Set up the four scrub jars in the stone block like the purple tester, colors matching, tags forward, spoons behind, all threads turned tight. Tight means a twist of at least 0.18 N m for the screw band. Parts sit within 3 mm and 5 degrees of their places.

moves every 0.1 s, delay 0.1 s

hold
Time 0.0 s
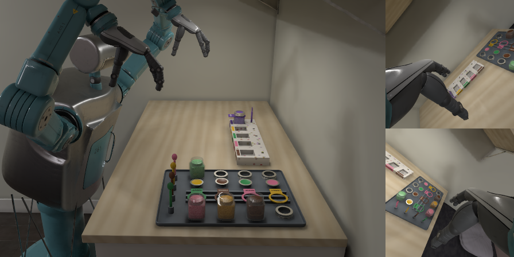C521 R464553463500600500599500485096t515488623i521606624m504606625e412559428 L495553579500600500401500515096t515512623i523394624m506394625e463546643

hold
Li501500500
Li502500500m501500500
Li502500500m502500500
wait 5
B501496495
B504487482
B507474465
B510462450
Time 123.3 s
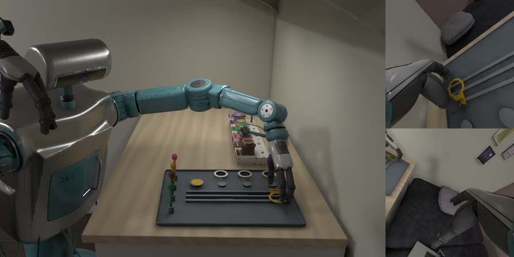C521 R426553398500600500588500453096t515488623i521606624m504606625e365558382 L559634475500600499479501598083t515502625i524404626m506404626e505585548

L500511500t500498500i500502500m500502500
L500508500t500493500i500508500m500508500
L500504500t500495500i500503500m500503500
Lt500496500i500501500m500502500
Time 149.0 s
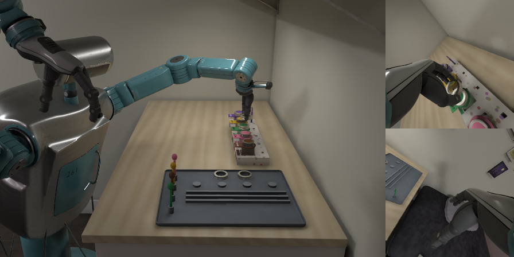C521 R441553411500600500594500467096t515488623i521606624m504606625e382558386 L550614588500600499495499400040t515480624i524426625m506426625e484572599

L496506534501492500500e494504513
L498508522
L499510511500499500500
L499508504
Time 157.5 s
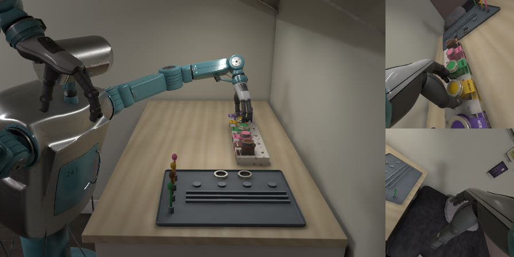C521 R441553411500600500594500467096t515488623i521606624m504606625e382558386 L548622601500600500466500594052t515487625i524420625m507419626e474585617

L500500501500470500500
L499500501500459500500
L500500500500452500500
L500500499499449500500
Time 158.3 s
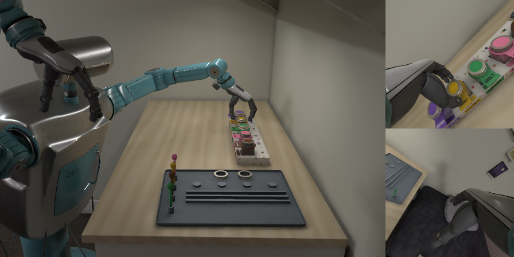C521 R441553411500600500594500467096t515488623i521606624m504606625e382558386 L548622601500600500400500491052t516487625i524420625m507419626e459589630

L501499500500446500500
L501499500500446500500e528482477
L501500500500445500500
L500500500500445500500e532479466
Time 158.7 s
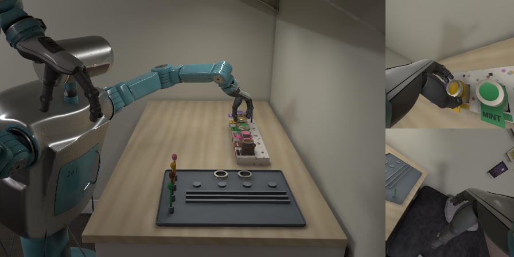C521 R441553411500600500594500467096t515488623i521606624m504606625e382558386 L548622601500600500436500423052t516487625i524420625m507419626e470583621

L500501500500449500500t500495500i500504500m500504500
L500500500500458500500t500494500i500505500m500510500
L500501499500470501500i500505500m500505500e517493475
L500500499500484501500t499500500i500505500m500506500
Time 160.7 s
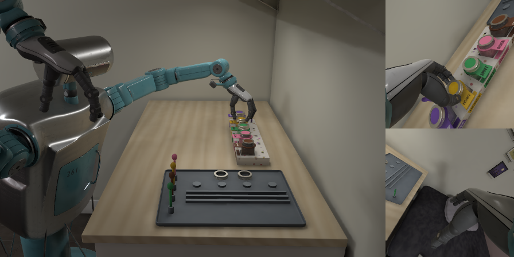C521 R441553411500600500594500467096t515488623i521606624m504606625e382558386 L548622601500600500415500552039t516481624i524427626m507427626e461589629

L500501500500551500500t500484497i499508498m500509497e530488477
L500500499500544499500t500494499i499503499m500504499
L500500500500535499500t500501500i500499500m500499500
L499500500500521500500t500501500i500499500
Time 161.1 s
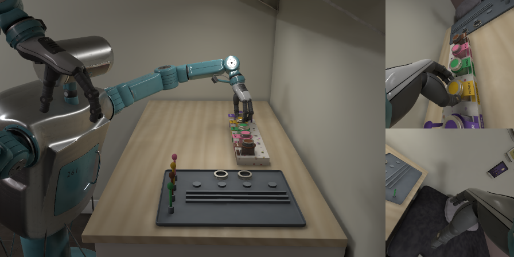C521 R441553411500600500594500467096t515488623i521606624m504606625e382558386 L548622601500600499462501592041t516482624i524426625m507427626e473585619

Lt500501500i500498500m500498500
Lt500502500i500498500m500498500
L500500500t500505500i500495500m500494500
Li500495500m500494500
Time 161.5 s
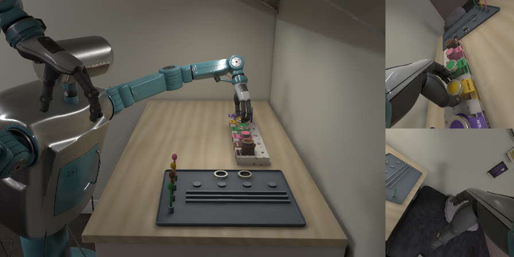C521 R441553411500600500594500467096t515488623i521606624m504606625e382558386 L548622601500600499468501595047t516485624i524423625m506423626e475584617

Lt500502500
L500500500500499500500i499499500m500499500
L500500500500489500500t499500500
L500500501500476500500
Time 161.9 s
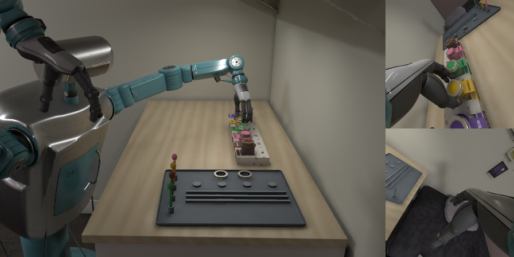C521 R441553411500600500594500467096t515488623i521606624m504606625e382558386 L548622601500600500463500593053t516487624i524420625m506419626e473585618

L499500501500463500500
L500500500500454500500
L500500499500450500500t500499500
L500499499499450500500
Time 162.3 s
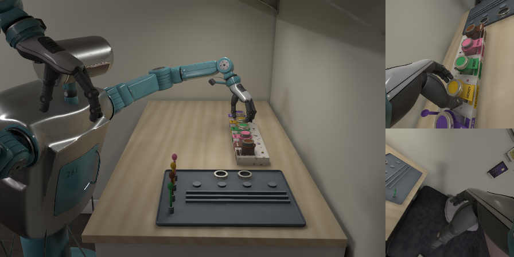C521 R441553411500600500594500467096t515488623i521606624m504606625e382558386 L548623601499600501416499554053t515487624i524420625m506419626e461589629

L500499499499449499500
L500499500500448499500
L500500500500447500500
Re499500500 L501500500499446500500e518486487
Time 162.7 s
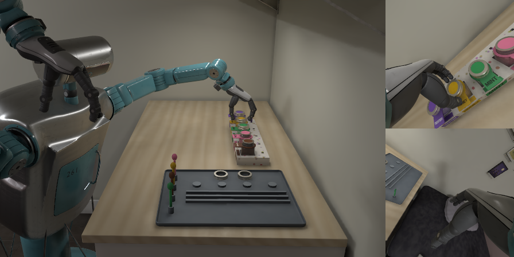C521 R441553411500600500594500467096t515488623i521606624m504606625e382558386 L548622601500600500402500483053t515487625i524420625m506419626e460589630

L501500500500446500500
L500499500500445500500
L500501500500445500500e533481468
L500501500500445500500
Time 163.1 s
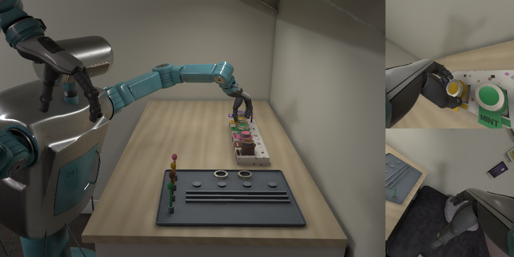C521 R441553411500600500594500467096t515488623i521606624m504606625e382558386 L548622601500600499443500418052t515487625i524420625m506419626e471582620

L500500500500450501500t500495500i500505500m500506500e529485463
L500501499500460501500t500489500i500511500m500511500
L500499499501474500500t500495500i500502500m500503499
L500500500501488500500t501489498i500504499m500504498
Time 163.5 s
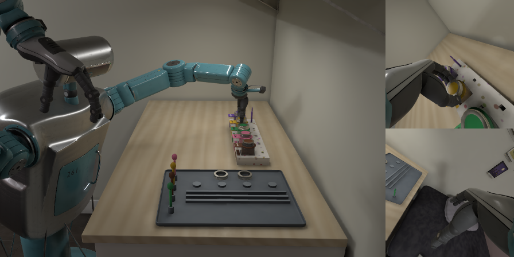C521 R441553411500600500594500467096t515488623i521606624m504606625e382558386 L548622601500600500498500400042t515482625i524425626m507425626e481578607

L500500500500497500500t502482496i499506498m500507497
Lt502482496i499508499m500509498
L500500500500507500500t502481496i499510498m499511497
L500500500500518500500i499511498
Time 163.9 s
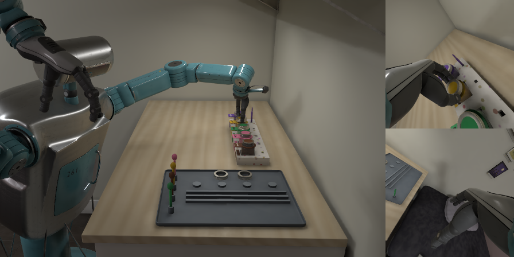C521 R441553411500600500594500467096t515488623i521606624m504606625e382558386 L548622601500600500498500400040t515479624i524425625m506425625e481578607

L500500500500532500500t501482496
L500500500500545500500m500510498
L500500500499553500500e468511538
Re502501500 L500500500499555500500
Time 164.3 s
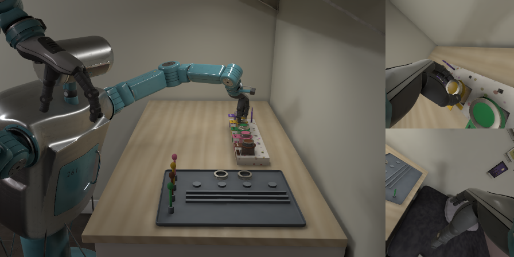C521 R441553411500600500594500467096t515488623i521606624m504606625e382558386 L548623601500600500442500419039t516480624i524426625m506426625e471581620

L500500500500555500500
L500501500500555500500
L499500500500549500500
L499500501500540499500
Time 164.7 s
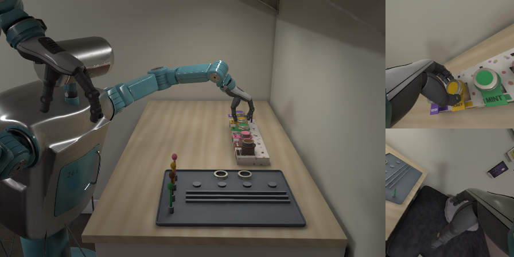C521 R441553411500600500594500467096t515488623i521606624m504606625e382558386 L548623601500600500402500482039t516480624i524426625m506426625e460589629

L500499500500532500500
L500499500500527500500
L500500500500524500500e500498500
L500500500500524500500t498481496
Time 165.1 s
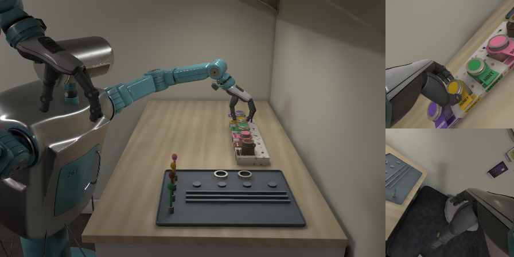C521 R441553411500600500594500467096t515488623i521606624m504606625e382558386 L548623601501600500403500523040t518480624i523426625m505427625e458590631

L500500499500524500500t496481496
L500500499500525500500t494480495
L500499499500520500500
Lt493480495m501506498
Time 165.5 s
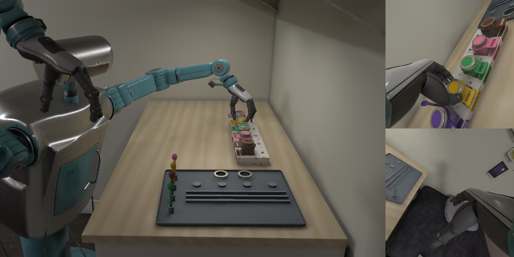C521 R441553411500600500594500467096t515488623i521606624m504606625e382558386 L548623601501600499415501553039t519481624i523425625m505428625e460589629

hold
L499500498500502500500
Lt492480495m502506498
hold
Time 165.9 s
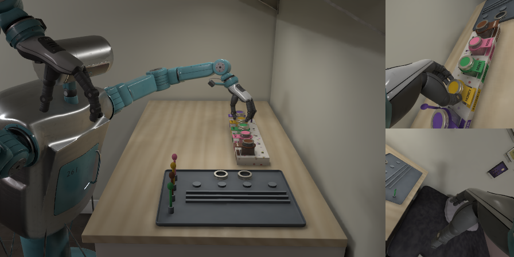C521 R441553411500600500594500467096t515488623i521606624m504606625e382558386 L548623601501600499416501555039t518480624i523426625m505428625e460589629

L500499499501506500500
L500499499501515500500t492481495i500510499
L500500499500517500500
L499500499500511500500
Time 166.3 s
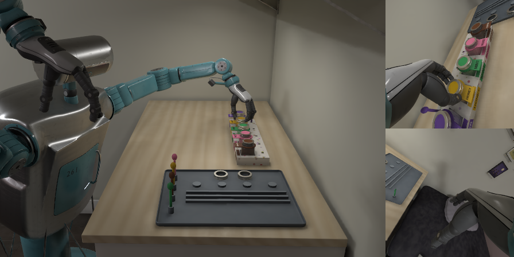C521 R441553411500600500594500467096t515488623i521606624m504606625e382558386 L548623601501600499425501566039t518481624i524426625m506427625e463588628

hold
Lt490481495
hold
L499500499500501500500t495490498i500505499m501504499
L500500499500499501500t501500500i500499500m500501500
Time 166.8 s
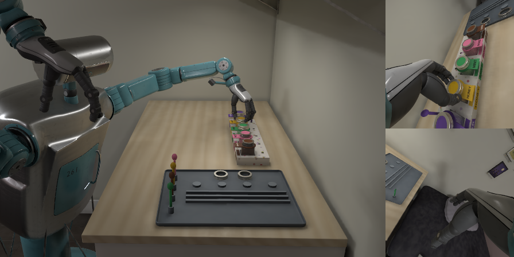C521 R441553411500600500594500467096t515488623i521606624m504606625e382558386 L548623601501600499427501568040t517481624i524426626m506426625e463588628

L500500500500497501500t501501500m499500500
Lt501501500i500498500m500499500
L499500500501499500500t500501500i500497500m500498500
L500500500t500502500i500497500m500497500
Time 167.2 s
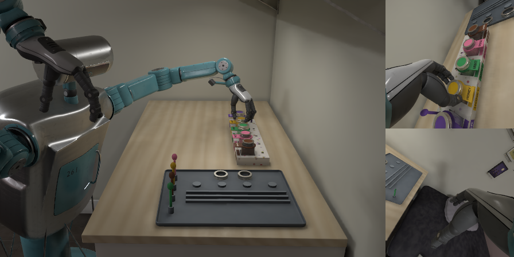C521 R441553411500600500594500467096t515488623i521606624m504606625e382558386 L548623601500600499424500566044t518483625i524424626m506425625e463588628

Lt499504500i500496500m500495500
Lt498503500
Lt498502500
L500497500t498503500i500497500m501497500
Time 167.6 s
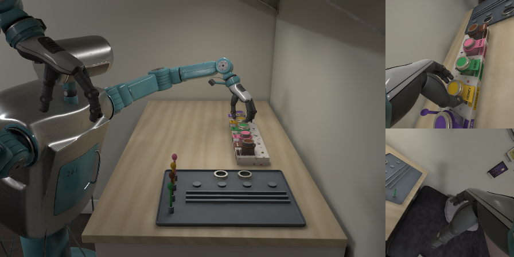C521 R441553411500600500594500467096t515488623i521606624m504606625e382558386 L548623601500600500424500565051t517486625i524420626m506420625e463588628

L500490500
L498484496500499500500
L496481488500498500500m500499500
L493482476500494500500
